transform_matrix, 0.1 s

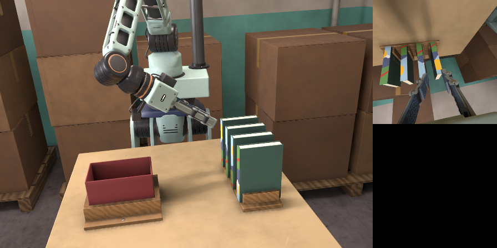R 503 123 181, -27 77 -58, -94 -34 -1, 40. Base. Camera 1363 83 516, -93 -1 -38, 1 100 -6
matrix: 0.208 -0.941 -0.267 0.503 -0.546 -0.338 0.766 0.123 -0.811 -0.013 -0.584 0.181; gripper: 0.040
base: 0.000 0.000 0.000

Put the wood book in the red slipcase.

matrix: 0.099 -0.983 -0.157 0.527 -0.468 -0.185 0.864 0.121 -0.878 -0.013 -0.478 0.158
